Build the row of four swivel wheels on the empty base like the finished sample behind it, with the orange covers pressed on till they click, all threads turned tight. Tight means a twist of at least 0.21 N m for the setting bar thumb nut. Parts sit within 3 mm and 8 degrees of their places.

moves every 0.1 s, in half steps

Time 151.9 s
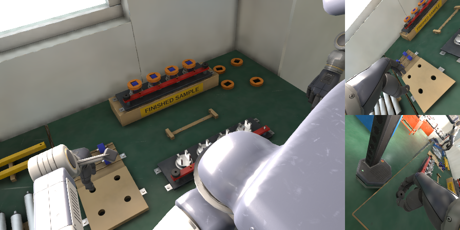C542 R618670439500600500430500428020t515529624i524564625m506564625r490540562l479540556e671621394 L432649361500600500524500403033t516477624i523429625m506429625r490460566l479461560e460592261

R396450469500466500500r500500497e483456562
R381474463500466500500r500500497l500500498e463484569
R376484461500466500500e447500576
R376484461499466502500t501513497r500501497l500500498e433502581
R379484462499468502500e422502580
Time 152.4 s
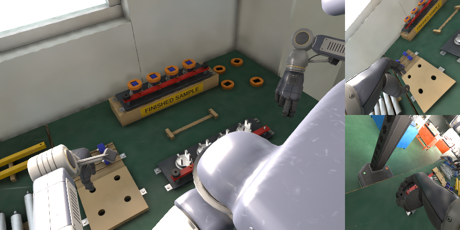C542 R585663429500600500457500409020t515529624i524564625m506564625r491540558l479540553e659615414 L432649361500600500524500403033t516477624i523429625m506429625r490460566l479461560e460592261

R389488466499470502500e416500573 L501498496
R414496473499476502500r499501499l500501499e427498556
R443504480499484502500
R474510490
R494512498t501513496r500502499l500501499
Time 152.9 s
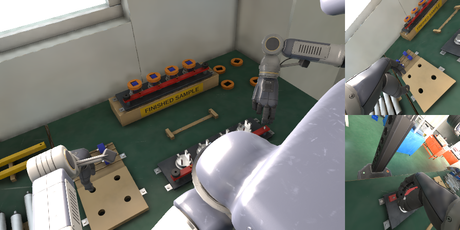C542 R567664424500600499472499404020t515529624i524564625m506564625r490541557l479541551e643616427 L432649361500600500524500403033t516477624i523429625m506429625r490460566l479461560e460592261

R503508499
R503504499
R503502499502500501500
hold
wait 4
R502500501
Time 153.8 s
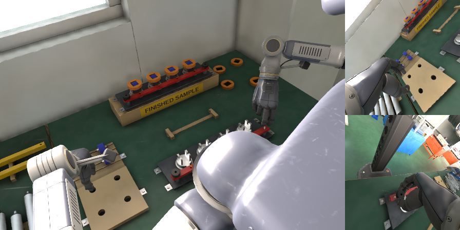C542 R568665424499600500472500404020t515529624i524564625m506564625r490543556l478542551e643617426 L432649361500600500524500403033t516477624i523429625m506429625r490460566l479461560e460592261

hold
hold
hold
R503504499
R503512499
R503520499
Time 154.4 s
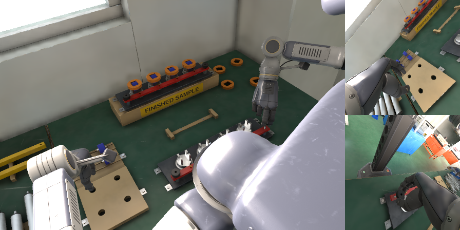C542 R568666424500600500472500404020t515529624i524564625m506564625r490543556l478542551e643617426 L432649361500600500524500403033t516477624i523429625m506429625r490460566l479461560e460592261

R502524501
R502522501
R501514498
R501506498
R503504499
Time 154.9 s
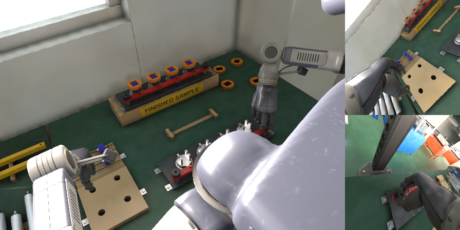C542 R568671425500600500472500404020t515529624i524564625m506564625r490543556l478542551e643620425 L432649361500600500524500403033t516477624i523429625m506429625r490460566l479461560e460592261

hold
hold
hold
R503498499500518500500e514498492
R503498499500538500500
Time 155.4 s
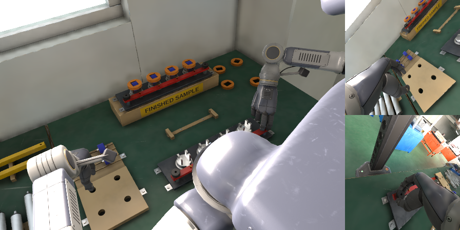C542 R568671425500600500463500407020t515529624i524564625m506564625r490543556l478542551e644620424 L432649361500600500524500403033t516477624i523429625m506429625r490460566l479461560e460592261

R503500499500558500500
R503500497500574500500e556516449
R503498497500582500500
R503500497500584500500
R501500498500584500500e550514436
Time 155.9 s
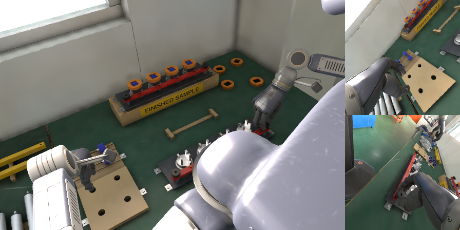C542 R568671424500600500411500454020t514529624i524564625m506565625r490543556l478542551e658625410 L432649361500600500524500403033t516477624i523429625m506429625r490460566l479461560e460592261

R501500498500584500500
R501500496502584501500
R501500496500584500500
R501500496500584500500
R501500496500578500500t502509498i499495499m500495498
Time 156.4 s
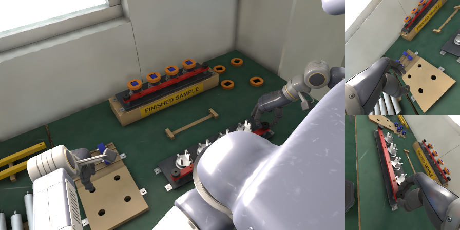C542 R568671424500600501405500531020t514529624i524564625m506565625r490543556l478542551e667629395 L432649361500600500524500403033t516477624i523429625m506429625r490460566l479461560e460592261

R501498498500548500500t501503499i500498499m500498499
Rt500499500i500501500m500501500
R501500498500502500500t500498500i500502500m500502500
R503500499500496500500t500497500i500504500m500503500
R503500497500478500500t500497500i500505500m500504500
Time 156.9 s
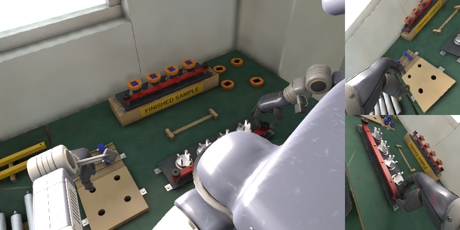C542 R568671424500600501409500541027t514526624i524567625m506568625r490543556l478542551e666633392 L432649361500600500524500403033t516477624i523429625m506429625r490460566l479461560e460592261

R503500499498456499500t501496500m500504500r500498504l500498504
R502500501500432500500r500499503l500499503
R504500501500412500500i500501500r500498507l500498505
R502500501500402500500
R500498500499398502500r500500504l500500502
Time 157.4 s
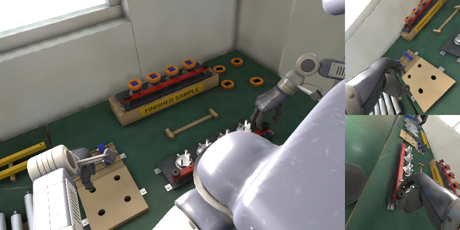C542 R568672424501600500405501468033t515523624i524571625m506571625r490540563l478539556e664622405 L432649361500600500524500403033t516477624i523429625m506429625r490460566l479461560e460592261

R500498500499398502500r500500502l501500502
R501498498499398502500r500500502
R501500498500398500500e424480576
R500500500500402500500r500500501l500500502
R500498500500436500500
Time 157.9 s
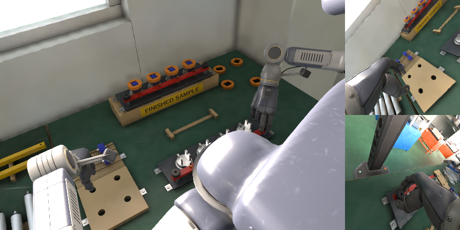C542 R568671425500600499468499405033t515522624i524571625m506571625r490541566l479539559e645619424 L432649361500600500524500403033t516477624i523429625m506429625r490460566l479461560e460592261

R499498497500476500500
hold
hold
hold
hold
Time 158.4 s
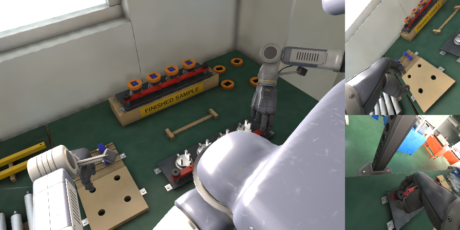C542 R568671424500600500473500404033t515522624i524571625m506571625r490541566l479539559e642618426 L432649361500600500524501403033t516477624i523429625m506429625r490460566l479461560e460592261

hold
hold
R508500479
R515502461e520500488
R511502459
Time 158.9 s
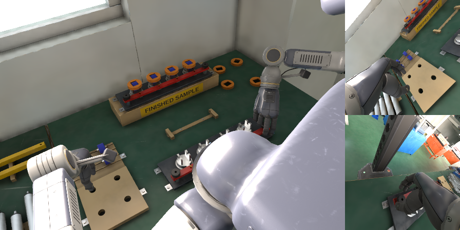C542 R569672420500600500472500404040t514516624i524571625m506571625r490541566l479539559e645618425 L432649361500600500524500403033t516477624i523429625m506429625r490460566l479461560e460592261

R501500464
R488498470t500509500
R477498476t498511500
R468500488500498500500t495512499
R467500502t492510499
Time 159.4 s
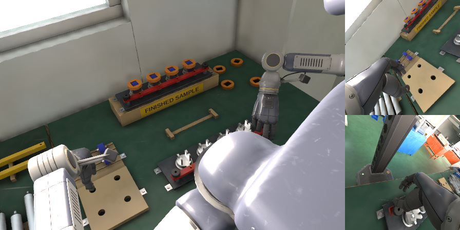C542 R566672414501600500473500404028t521528624i524571625m506571625r490541566l479539559e643620425 L432649361499600500524501403033t516477624i523429625m506429625r490460566l479461560e460592261

R471500519t489504499
R483500528t491498500
R502500529t495495500
R516500525t498494500e506490500
R524500516t501493501
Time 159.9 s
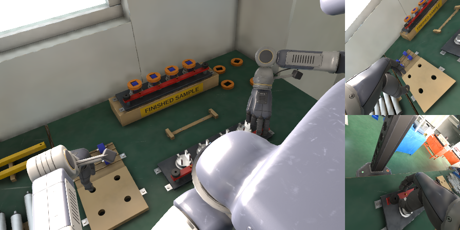C542 R564672421500600500473500404028t508528623i524571625m506571625r490541566l479539559e640619427 L432649361500600500524500403033t516477624i523429625m506429625r490460566l479461560e460592261

R529500507t503492501
R533500493t507493502
R529500481t510497501
R520500471t511502501
R507500466t510507500
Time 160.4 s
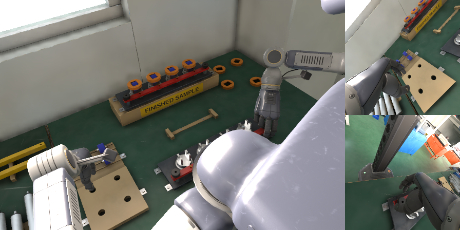C542 R569672419500600500473500404043t514513625i524571625m506571625r490541566l479539559e645619424 L432649361500600500524500403033t516477624i523429625m506429625r490460566l479461560e460592261

R491500469t506510499
R477498476t502511499
R470498489t498511499e477498515
R468500500t494509499e474496518
R475500516t491504500e477498515
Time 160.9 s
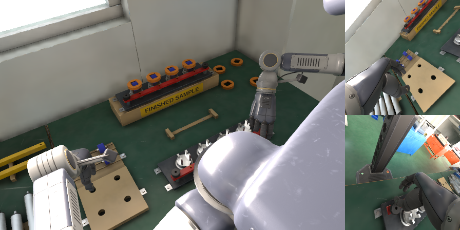C542 R564672415501600500473500404025t523531623i524571625m506571625r490541566l479539559e642619426 L432649361500600500524501403033t516477624i523429625m506429625r490460566l479461560e460592261

R484500526t489498500e483498511
R499502530t490493501e492496505
R513502528t493489502e502496501
R524502520t497486502e512494496
R532502510t501486502
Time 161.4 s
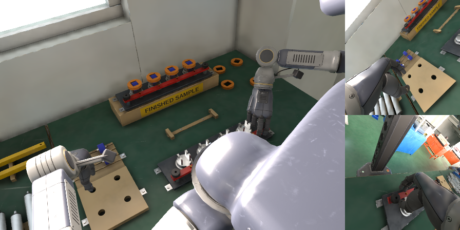C542 R565672422500600500473500404031t507525623i524571625m506571625r490541566l479539559e640618427 L431649361500600500524500403033t516477624i523429625m506429625r490460566l479461560e460592261

R534500494t505489502
R529500481t508495501
R517500472t508501501
R504500467t506505500
R488498470t504508500
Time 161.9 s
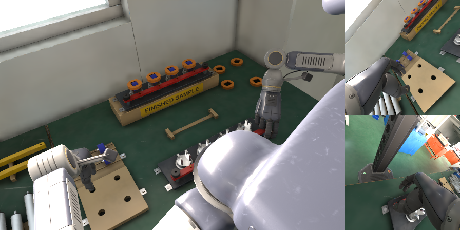C542 R569672417501600500473500404044t518512625i524571625m506571625r490541566l479539559e646619424 L432649361500600500524500403033t516477624i523429625m506429625r490460566l479461560e460592261

R478498479t501511499
R470500489t497513499
R468500500t493511499
R469500514t490511499
R475500525e477494515
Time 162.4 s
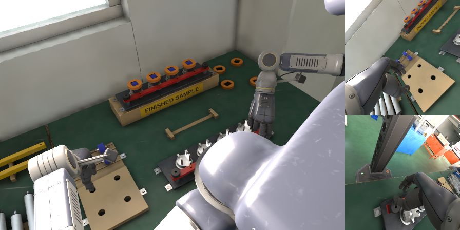C542 R563672416501600499472500404023t523533623i524571625m506571625r490541566l479539559e641620426 L432649361499600500524501403033t516477624i523429625m506429625r490460566l479461560e460592261

R492500531t485497500e490490509
R511502532t488491501e504492501
R526502523t492488501
R532500512t498487502
R523500502t503490502
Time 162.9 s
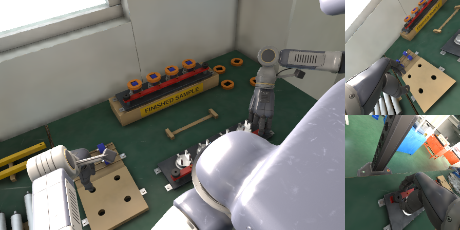C542 R566672422500600500473500404033t504522623i524571625m506571625r490541566l479539559e641619427 L432649361500600500524500403033t516477624i523429625m506429625r490460566l479461560e460592261

R511500498t507493502
Rt508497501
Rt507500501
Rt507502500
Rt506504500
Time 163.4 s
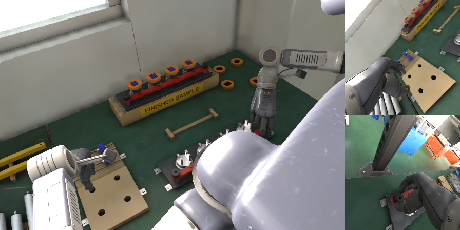C542 R567672422501600500473500404039t515516625i524571625m506571625r490541566l479539559e642619426 L432649361500600500524500403033t516477624i523429625m506429625r490460566l479461560e460592261

R503498497t504506500
R512498490t503506500
R519500479t502507499
R513500471t502508499
R503498469t501510499
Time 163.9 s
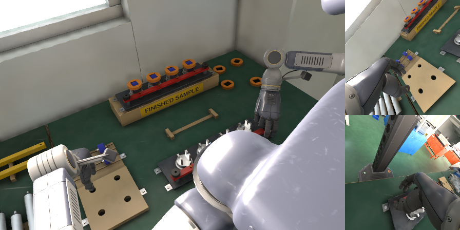C542 R570672418501600500473500404038t519517625i524571625m506571625r490541566l479539559e645619424 L432649361500600500524500403033t516477624i523429625m506429625r490460566l479461560e460592261

R489498472t499510499
R478500479t497510499e486500510
R469500490t495507499
R469500503t493503499
R478500517t493498500
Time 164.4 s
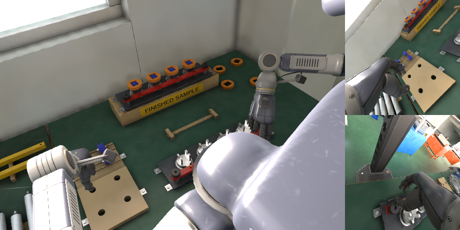C542 R563672415501600500473500404025t516530623i524571625m506571625r490541566l479539559e641620426 L432649361500600500524500403033t516477624i523429625m506429625r490460566l479461560e460592261

R488500525t495496500
R503500527t497494501
R514500525t499492501
R525500518t501491501
R533500508t504490501
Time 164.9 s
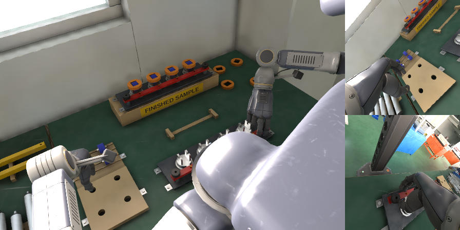C542 R565672422500600500473500404032t507523623i524571625m506571625r490541566l479539559e640620427 L431649361500600500524500403033t516477624i523429625m506429625r490460566l479461560e460592261

R534500494t507492501e527494487
R529500481t509497501e525498486
R517500472t509502501e517502489
R505500465t508506501e509504493
R491500469t505510500e497504501
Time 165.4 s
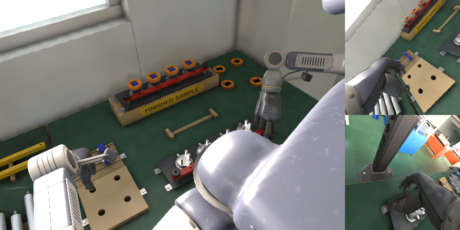C542 R569672417501600500473500404042t520513625i524571625m506571625r490541566l479539559e645619424 L432649361499600500524500403033t516477624i523429625m506429625r490460566l479461560e460592261

R479500477t501512499e486504508
R472500489t497512499
R468500500t493509499
R471500515t490504500
R479500526t488498500
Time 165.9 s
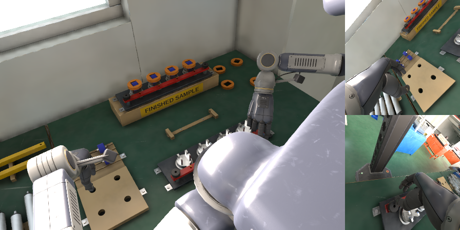C542 R562672417501600500473500404023t519533623i524571625m506571625r490541566l479539559e640620427 L432649361500600500524501403033t516477624i523429625m506429625r490460566l479461560e460592261

R497502531t490493501
R515502529t493490501
R529500520t497491501
R536498507t500493501e525492490
R533498491t504495501
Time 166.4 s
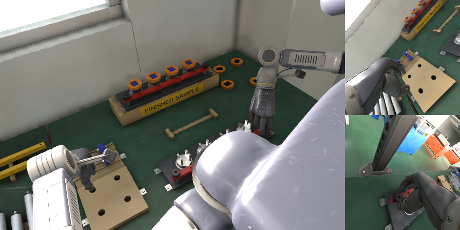C542 R567673422501600500473500404036t508520624i524571625m506571625r490541566l479539559e642619426 L432649361500600500524500403033t516477624i523429625m506429625r490460566l479461560e460592261

R528498478t506498501
R516500470t506502500
R503500465t506506500
R487500467t503508499
R474500473t501510499
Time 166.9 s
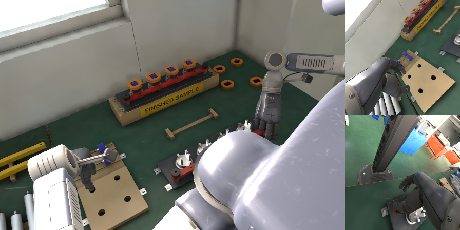C542 R569673415501600500473500404039t520517625i524571625m506571625r490541566l479539559e646620424 L432649361500600500524500403033t516477624i523429625m506429625r490460566l479461560e460592261

R466498487t498510499
R463498503t494508499e471496519
R469500520t491504499
R482502530t492498500
R500502532t495495501
